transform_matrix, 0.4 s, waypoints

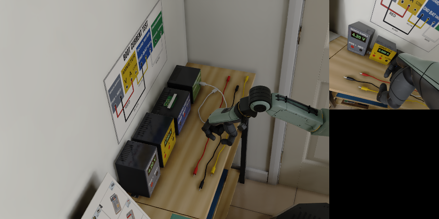R 437 186 132, 1 14 -99, 100 -3 0, 10, tips 22 36 129, 23 77 131, 8 52 89, -13 48 80. Base. Camera -58 1184 1389, 42 -58 -70, -85 -51 -8
matrix: 0.032 0.999 0.006 0.437 0.989 -0.033 0.142 0.186 0.142 0.001 -0.990 0.132; gripper: 0.010; thumb: 0.022 0.036 0.129; index: 0.023 0.077 0.131; middle: 0.008 0.052 0.089; ring: -0.013 0.048 0.080
base: 0.000 0.000 0.000

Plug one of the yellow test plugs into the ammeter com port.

matrix: 0.033 0.999 0.005 0.436 0.989 -0.033 0.142 0.186 0.142 0.000 -0.990 0.044; ring: -0.013 0.048 0.079
